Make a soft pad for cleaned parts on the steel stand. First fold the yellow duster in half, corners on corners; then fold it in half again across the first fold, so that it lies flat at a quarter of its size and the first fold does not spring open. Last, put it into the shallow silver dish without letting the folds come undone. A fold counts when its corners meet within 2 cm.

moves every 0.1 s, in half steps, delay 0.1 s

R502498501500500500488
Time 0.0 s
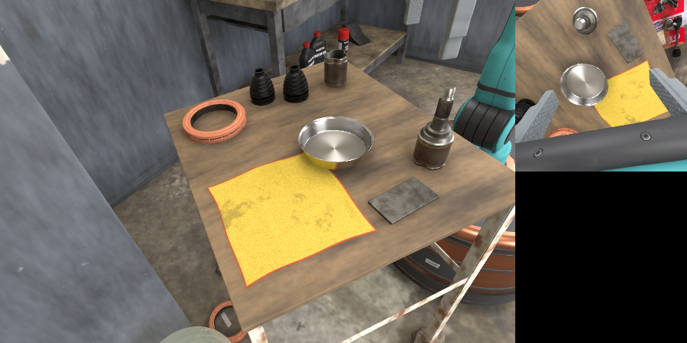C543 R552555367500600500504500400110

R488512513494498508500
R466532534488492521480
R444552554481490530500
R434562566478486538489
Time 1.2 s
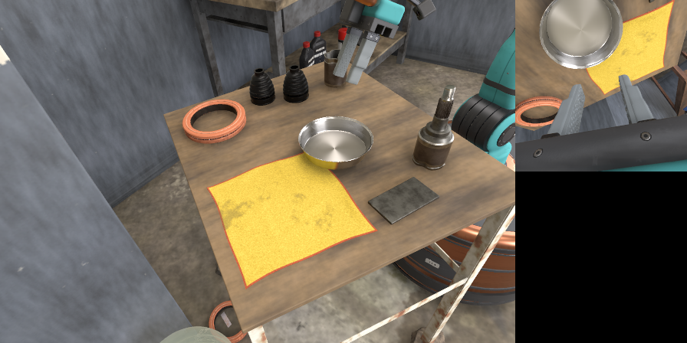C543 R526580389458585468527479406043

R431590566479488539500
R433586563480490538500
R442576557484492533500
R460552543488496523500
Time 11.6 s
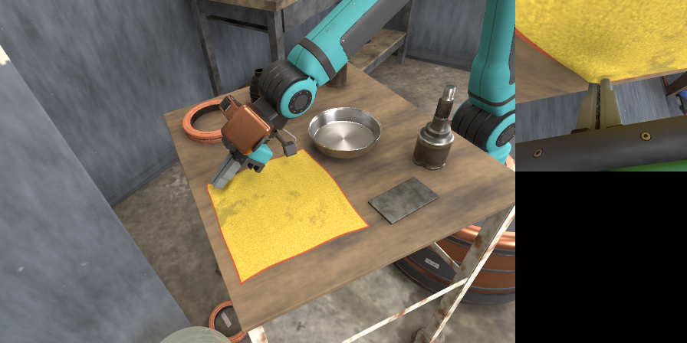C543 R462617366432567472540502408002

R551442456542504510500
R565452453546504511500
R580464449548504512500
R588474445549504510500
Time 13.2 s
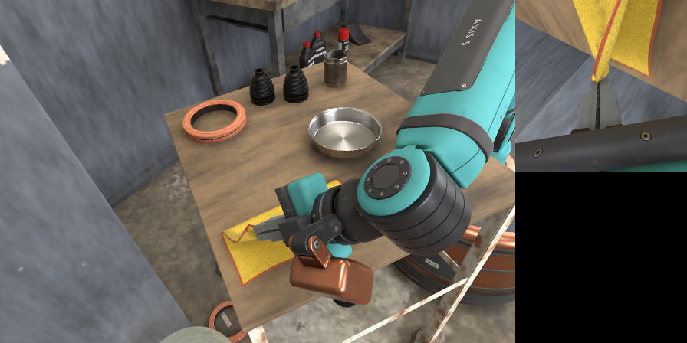C543 R485603324428560535527570434002

R487562474501502498500
R495562479
R499546487
hold
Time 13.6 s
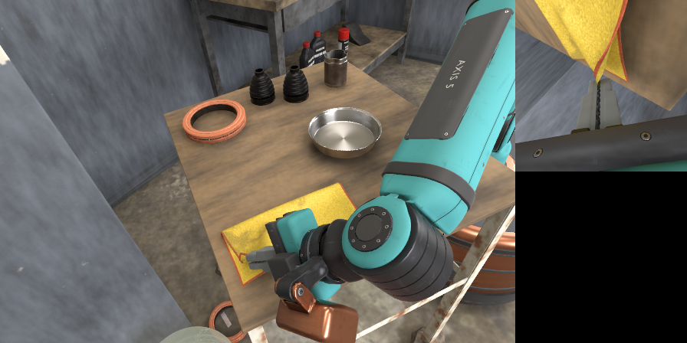C543 R482613318429560536527571435002

hold
hold
hold
R501494498500502500510
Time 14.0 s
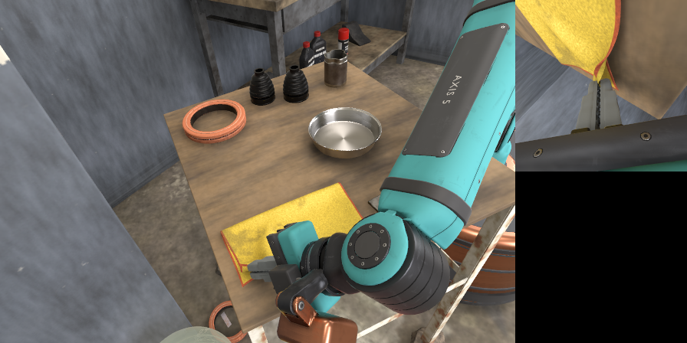C543 R482616317429561536527571435002

R503488492500502500516
R508478489
R517468487
R521458491498496499500
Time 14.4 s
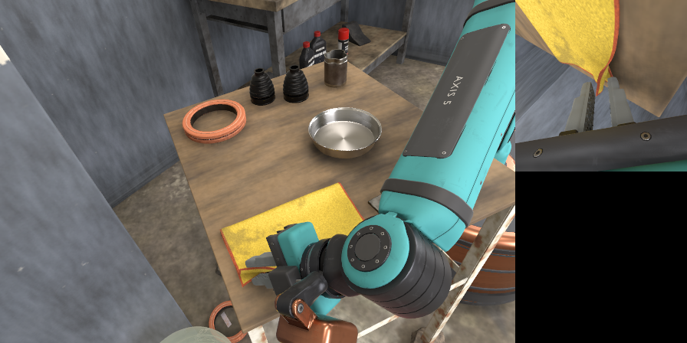C543 R482615316429561537527571435018

R522454493496490495500
R516462499493478490500
R506474502489468485500
R500484507486460482500
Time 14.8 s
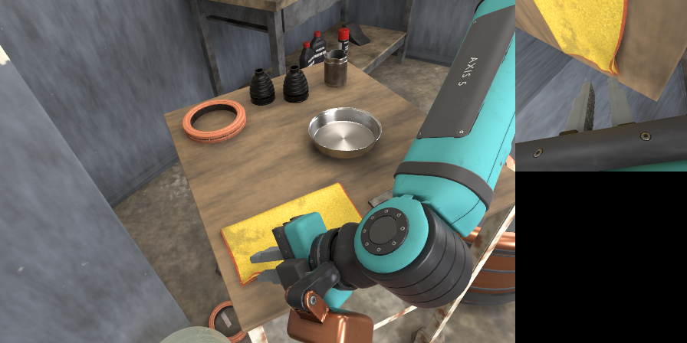C543 R485609315429563533531569435018

R497490508484456481503
R496490509482454480500
R495490507483454478500
R493490510483456478500
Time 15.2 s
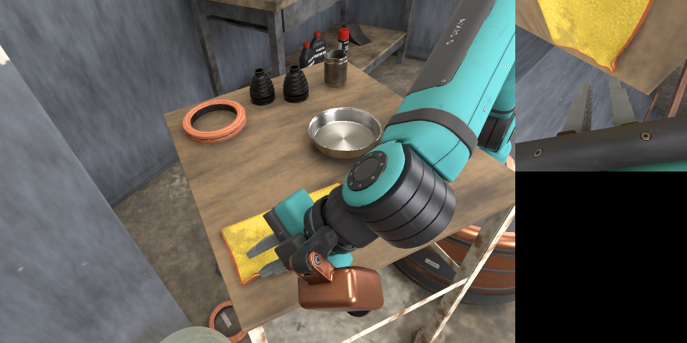C543 R484608315431572512552560439021

R491492509483456478500
R492492511483456478500
R492492511483454478500
R492492511483454478500
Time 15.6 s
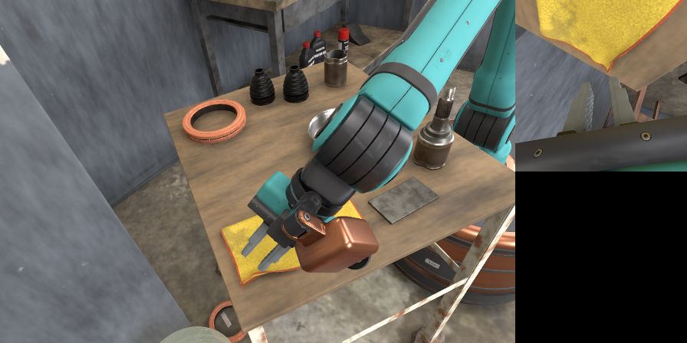C543 R483607317442580487575546452021

R489490512482454480500
R487492511482456480500
R487492511482456480503
R489492512483454478500
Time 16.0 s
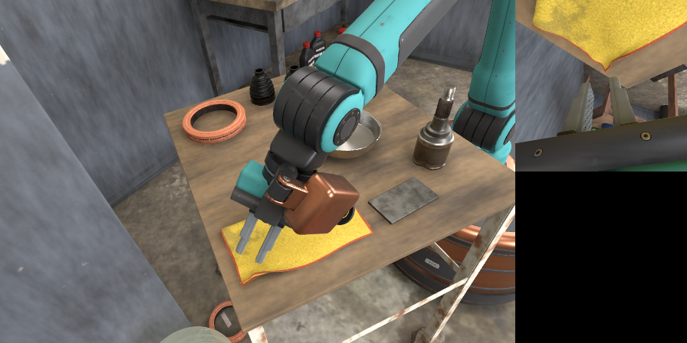C543 R481607318455584469588534466021

R489490512483454478500
R489490512482454480500
R489490512481454479500
R487492511481454479500
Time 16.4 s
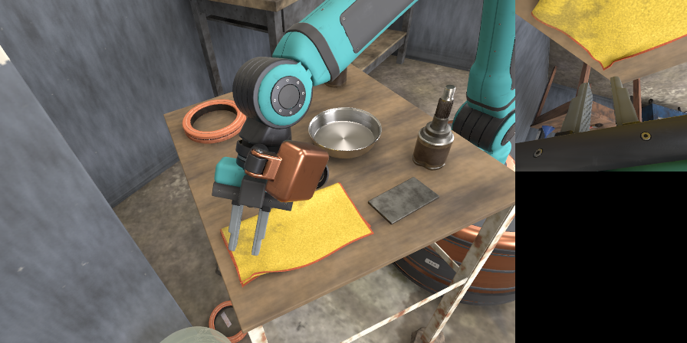C543 R479606320477584451597520489024

R487492511483454478500
R487492511483454478500
R489492512483454478500
R488492513483456478500
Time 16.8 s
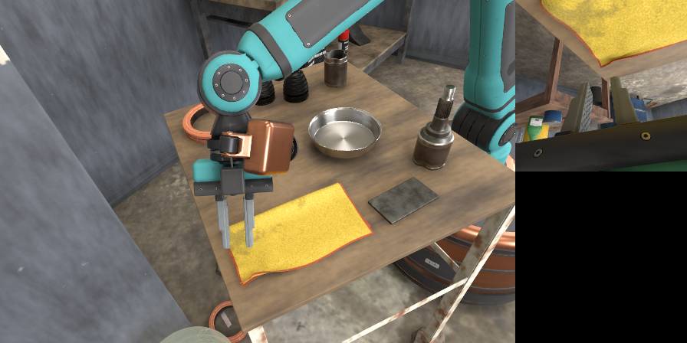C543 R477605322497581442599510509024

R491494513485458480500
R493494510489468485500
hold
hold
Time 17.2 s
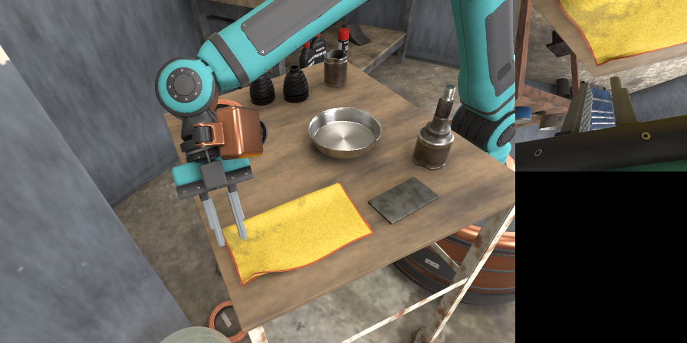C543 R475605323520576437595501531024

hold
hold
hold
R503522495
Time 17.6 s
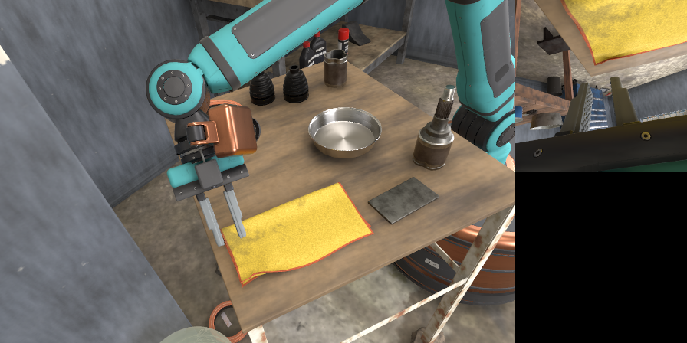C543 R475605323523574437594500534024

R507546487
R508560486
R508560489
R505552493
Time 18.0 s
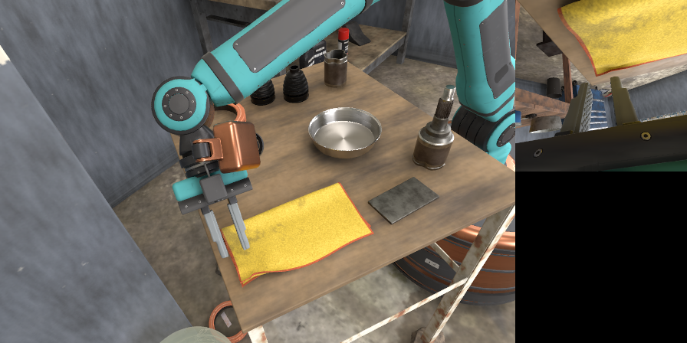C543 R476611322523574437594500534024

R504546498
R503532500
hold
hold
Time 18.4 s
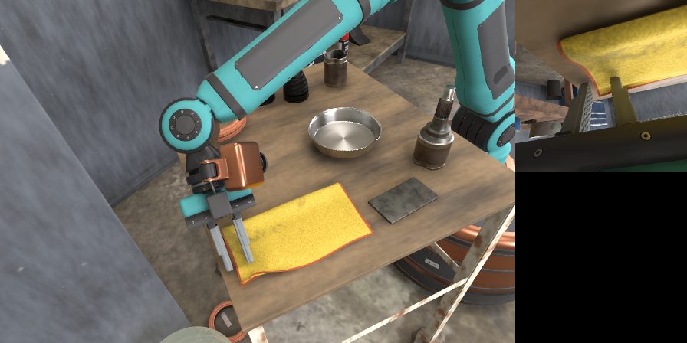C543 R476619321523574437594500534024

hold
R502502501500500500476
hold
hold
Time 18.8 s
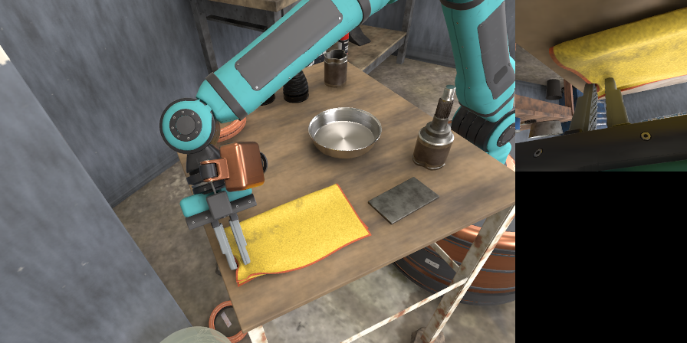C543 R476619321523574437594500534004

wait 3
R509484504500500503500
R517468510501500506500
R530448519502502511500
R539440525501502516500
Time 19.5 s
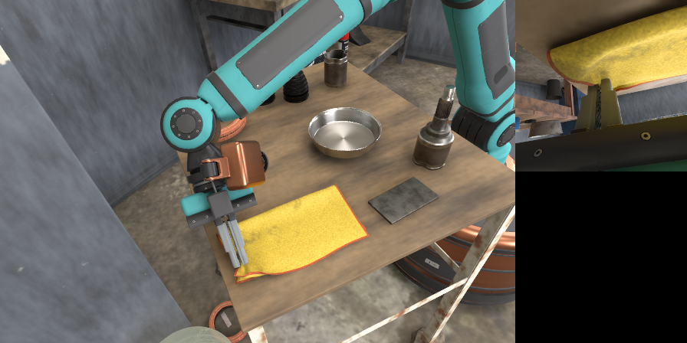C543 R477618321523574437594500534003

R531452522501502516500
R520472514
hold
hold
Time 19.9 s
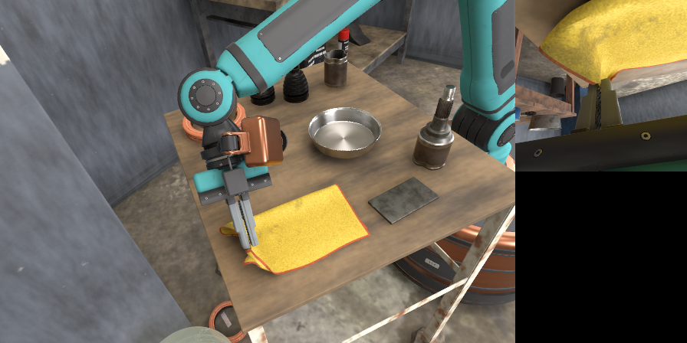C543 R482610324516576438594507533003

hold
hold
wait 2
R524486522501500513500
R547478541503502527500
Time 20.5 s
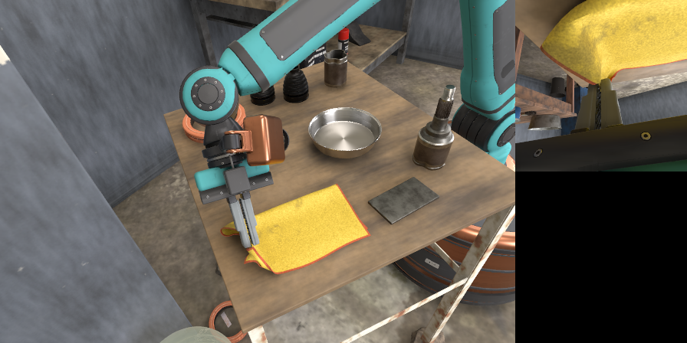C543 R482610324516577438594508533003

R569472554505504538500
R577474557504506542500
R580480553506506543500
R582484546506506543500
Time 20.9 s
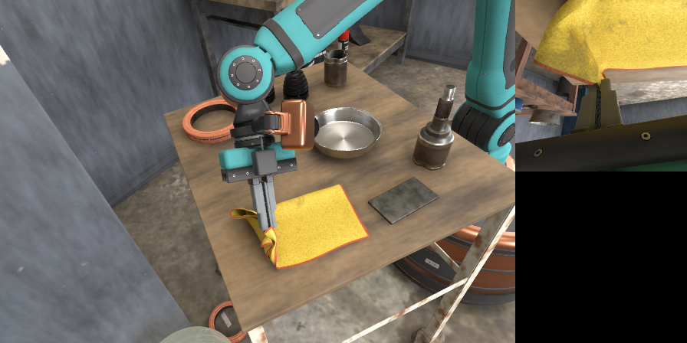C543 R490607331502579439592522532003

R589484537506506543500
R596486524504506542500
R598490511502508538500
R599496499503508534500
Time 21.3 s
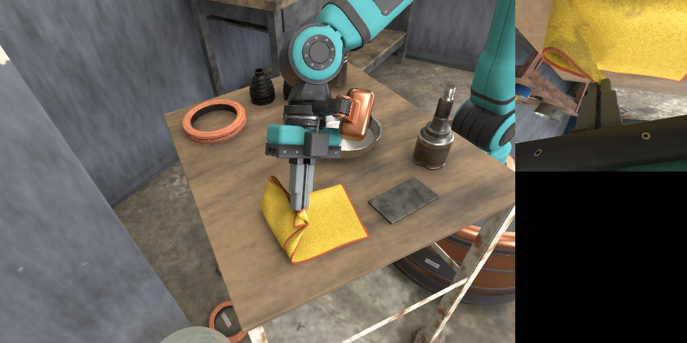C543 R504605337482579441585542530003

R591508493502506528500
R579518493501504523500
R555516495500502514500
R533508499500502507500
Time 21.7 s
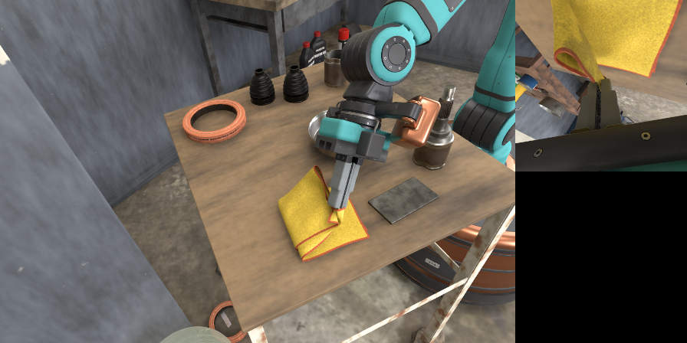C543 R518606336466575443578556528003

R514502500
hold
hold
hold
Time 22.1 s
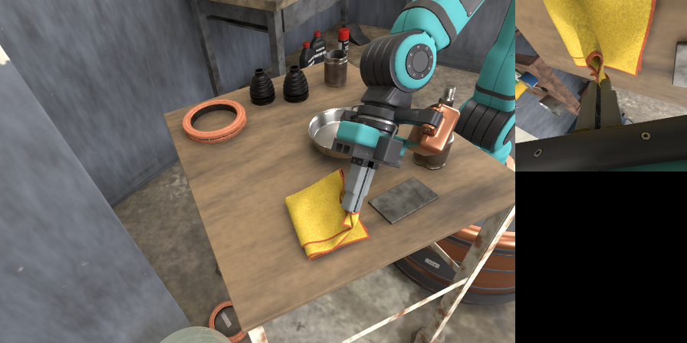C543 R522607335463574444577558527003

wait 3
R510514510
R517532517
R522544521
R519544521
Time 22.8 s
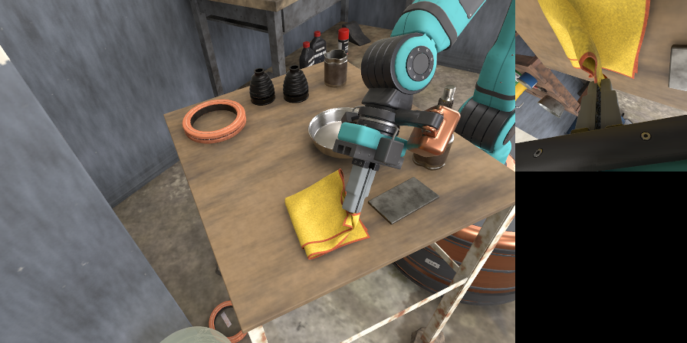C543 R523609336464574444577558527003

R514530515
hold
hold
R503500502
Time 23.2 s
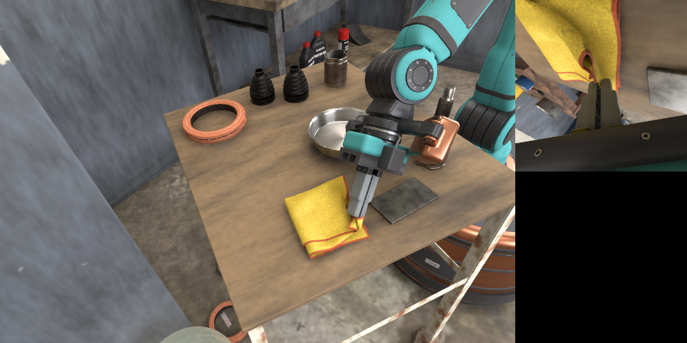C543 R525615339463574444577558527003

hold
hold
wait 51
R500492503499500502513
R504484505499500502519
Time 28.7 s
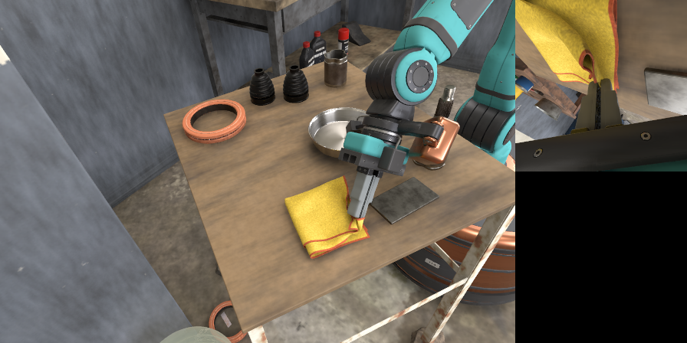C543 R525616339464574444577558527003

R507472510
R510462517500500500500
R507456522501500496500
R498454523500498490503
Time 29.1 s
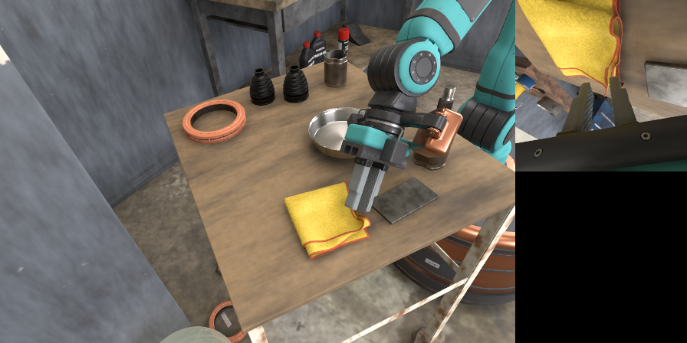C543 R526611341464574444577558527022

R483460517496496478500
R469470510494494467503
R456482500493494458500
R447486494493492455500
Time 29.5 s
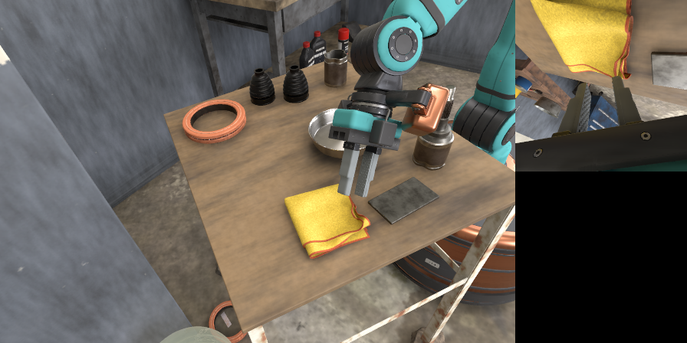C543 R523606343474577442583549528028

R441488493492492453500
R440490491492492453504
R439490493492492453500
R439492493492492453500
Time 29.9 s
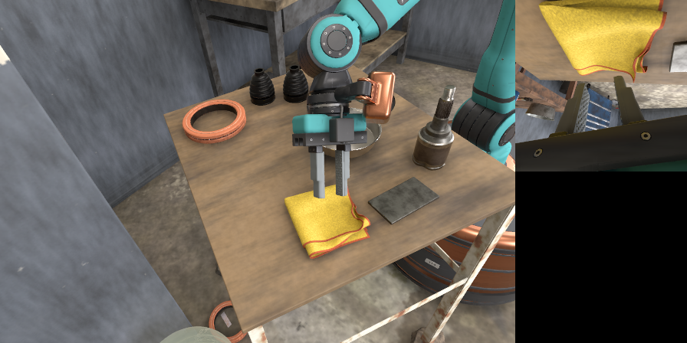C543 R514605341496578438591528530032

R439490493492492453500
R441492493492492453500
R459492495494494467500
R477494498497498480503
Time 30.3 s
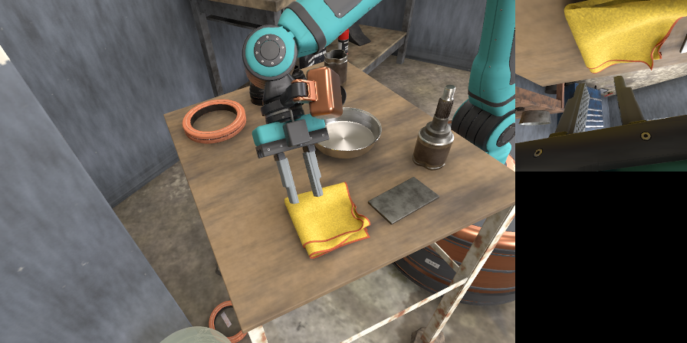C543 R504604340519574435594505533032

hold
hold
hold
hold
hold
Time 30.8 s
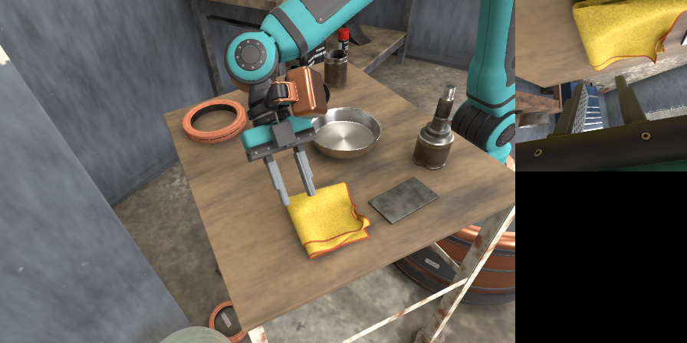C543 R502604340523572435594500533035

hold
R513498499506506512500
R524496497513512524500
R535492496517518534500
R538490495518520540503
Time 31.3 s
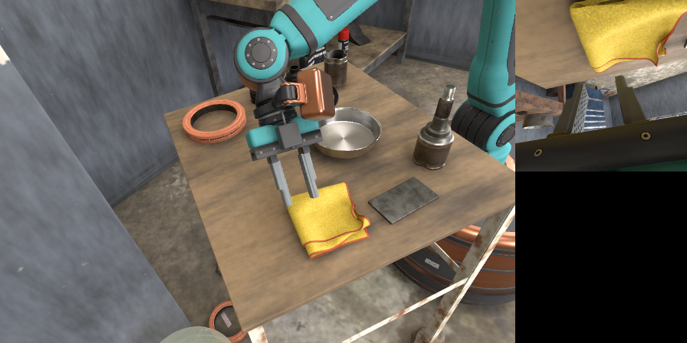C543 R504604339516576437595505530035

R535492496520522541500
R534494497520522541500
R536492498520522541500
R534492500520522541500
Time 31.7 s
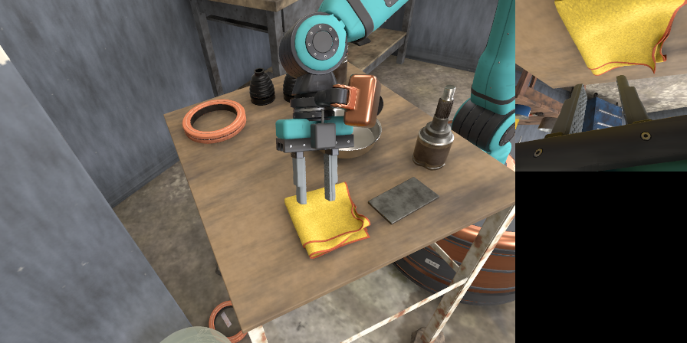C543 R509603338492583445595523520038

R534492500520520541500
R533494502520520541503
R535494503520520541500
R538496505520522541500
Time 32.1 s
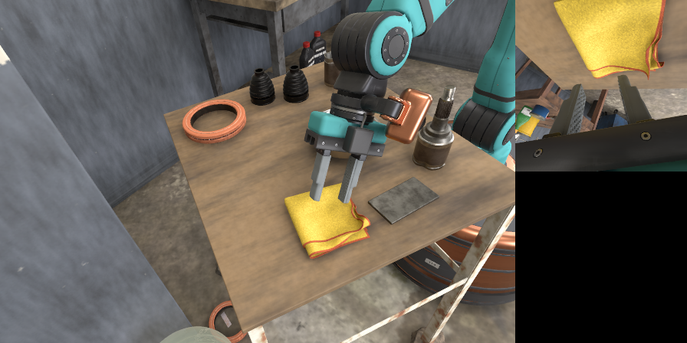C543 R515603338464584459589544513041

R539498508520522541500
R539500511520520541500
R537504514520520541500
R533504516520520541500
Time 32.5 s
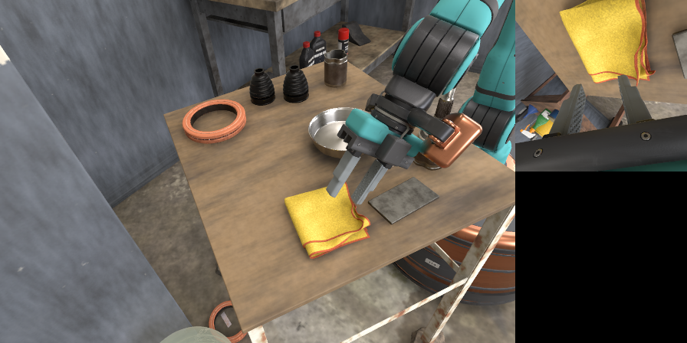C543 R520603339445579472580559509041

R530506516518520540500
R527512517518520537500
R526528516512514528500
R522540513
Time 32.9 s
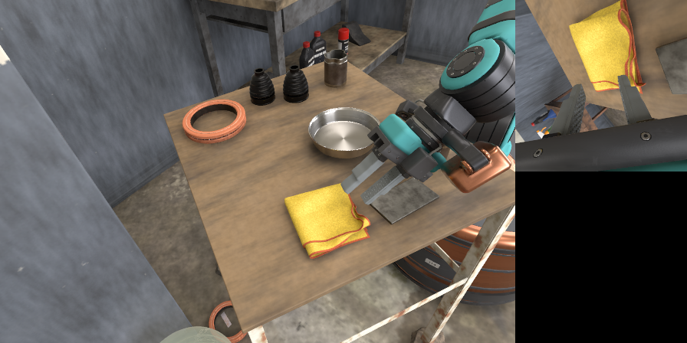C543 R525606342428568487567573508041

R516536512
hold
R507508505
hold
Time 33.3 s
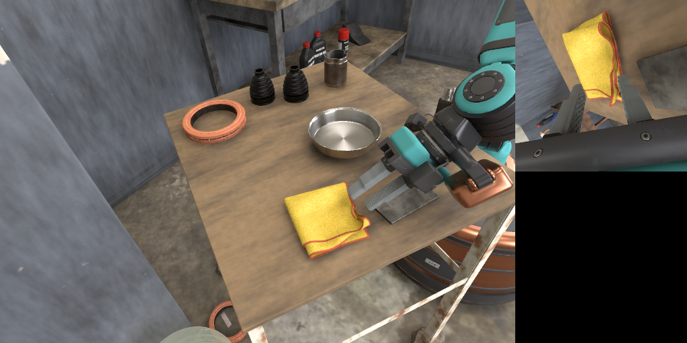C543 R527611343424564490564577508041

hold
hold
R496506495
R491512489
R484514484
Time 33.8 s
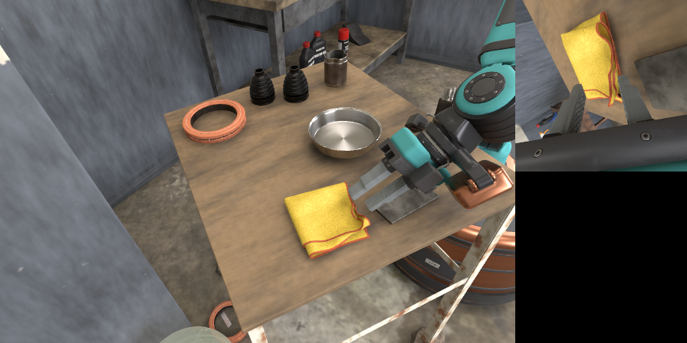C543 R527611343424564490564576508041

R480508483
R482500484
R486494482
R493492478
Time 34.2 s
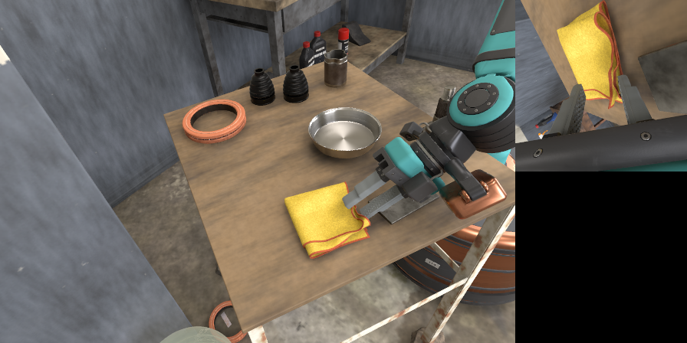C543 R524613340424564490564576508041

R500492473
R508494469
R513496468
R520498468
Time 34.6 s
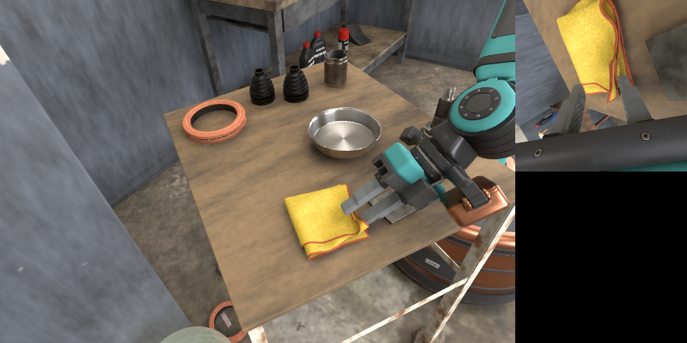C543 R524613336424564490564576508041

R525496471
R531496473
R533494474
R524496483
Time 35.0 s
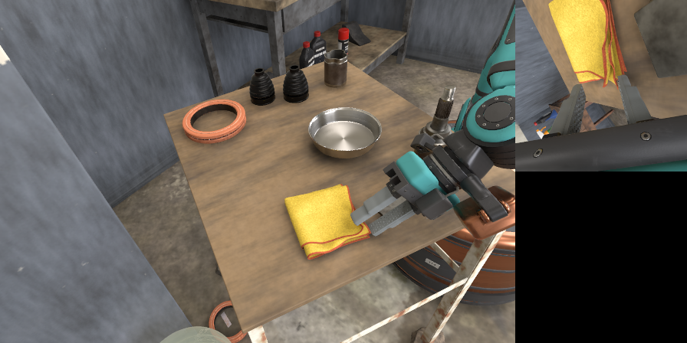C543 R527613331424564490564576508041

hold
hold
hold
hold
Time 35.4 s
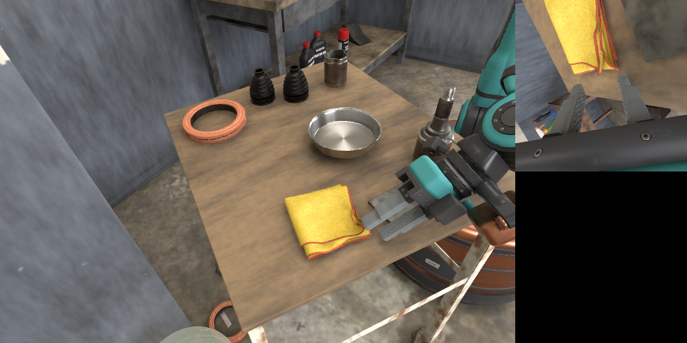C543 R530613329424564490564576508041

R492478501
R479462502
R462458505
R451468510
R454486514
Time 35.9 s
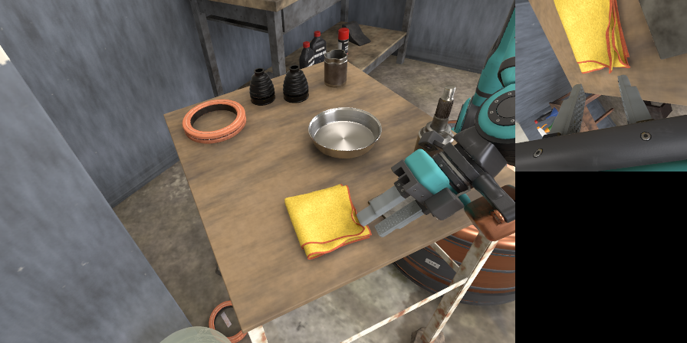C543 R527609329424565490564576508041

R462504519
R482518519
R498526520
R508528516
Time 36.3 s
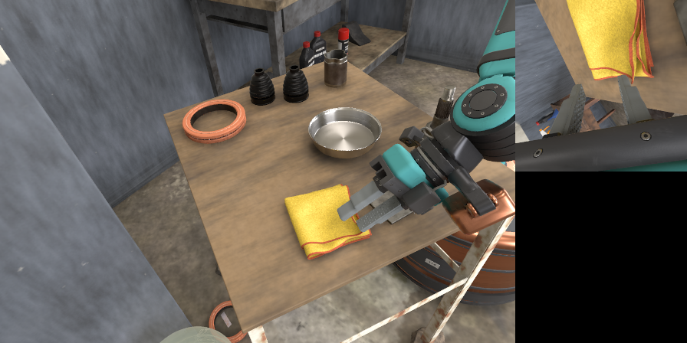C543 R520608331424565490564576508041

R512526514
R512522511
R509518509
R505512506
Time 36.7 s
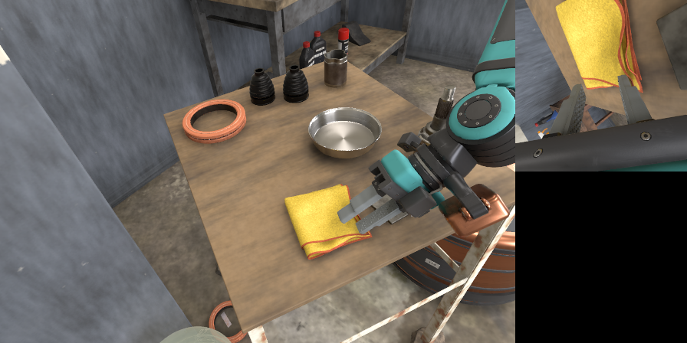C543 R522613333424564490564576508041

hold
hold
hold
R498486503
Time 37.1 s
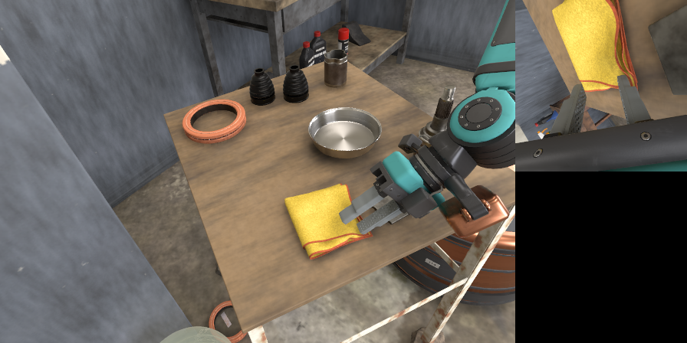C543 R522614333424564489564577508040

R494468508
R483450517
R474440526
R477452523
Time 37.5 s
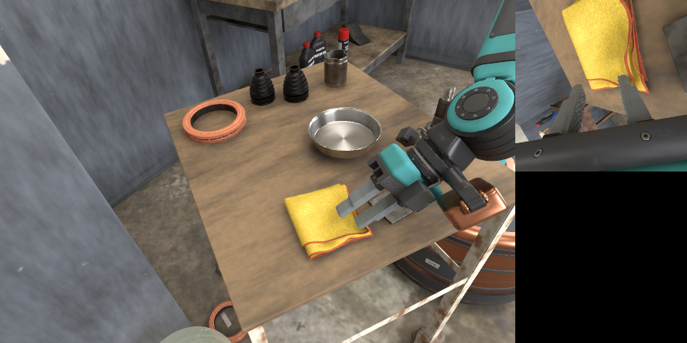C543 R520610335424564490564576508041

hold
R495486507
hold
hold
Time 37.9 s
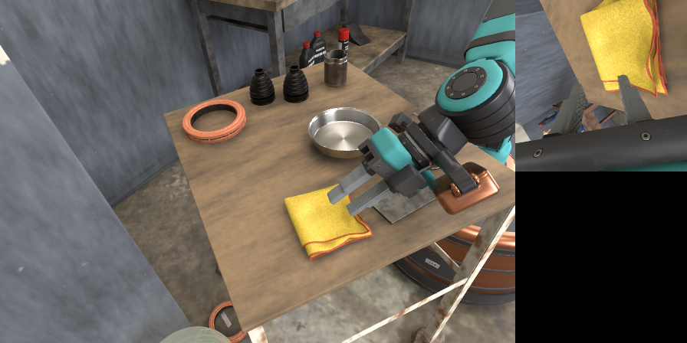C543 R518605337424565490564576508041

hold
R507504505503500485497
R511510508506498470495
R515514510509496457500
R517516510509494453500
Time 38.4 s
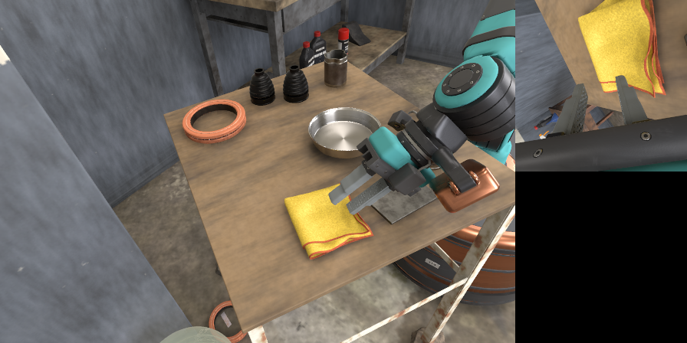C543 R519606337428569491568572510036

R520516510508494451500
R521516508508494451495
R520516510507494449500
R519514508507494449500
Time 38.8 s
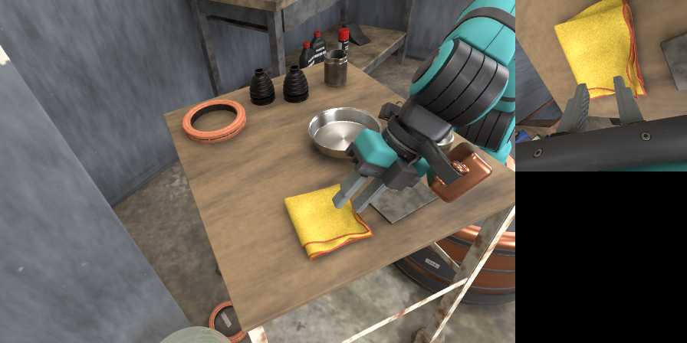C543 R521609339448585493584552515031

R519516508507494449500
R519518508508494451500
R514522508506494460500
R513528507505496472497
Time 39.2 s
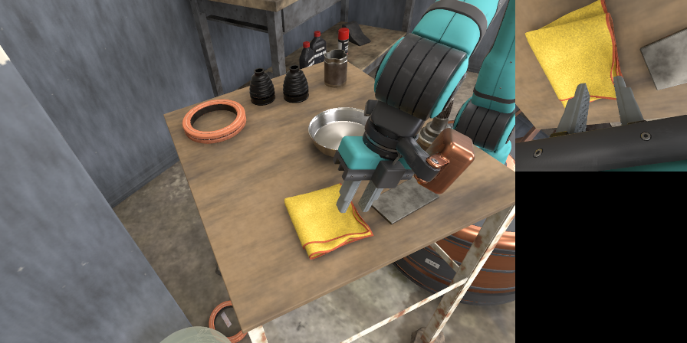C543 R524612340474596495594527519031

R509532504504498483500
R507534505
R503526502
hold
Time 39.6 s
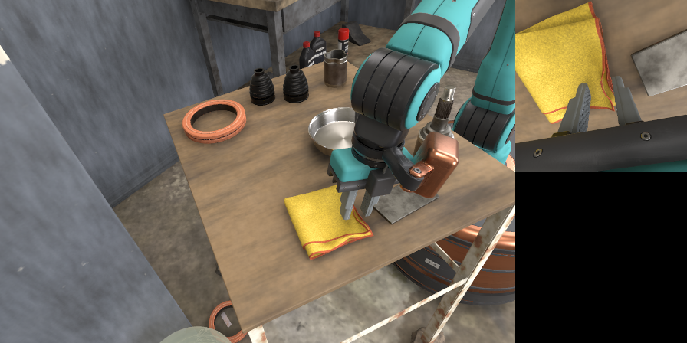C543 R525617340486599497597514521028

hold
hold
hold
R499498502
R499498502500500500472
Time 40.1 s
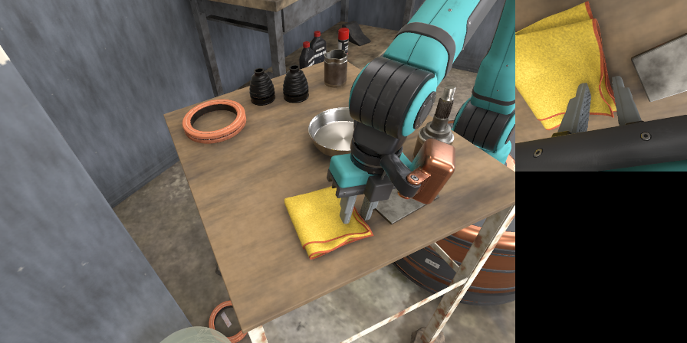C543 R525619341487599497597514521028

hold
hold
hold
hold
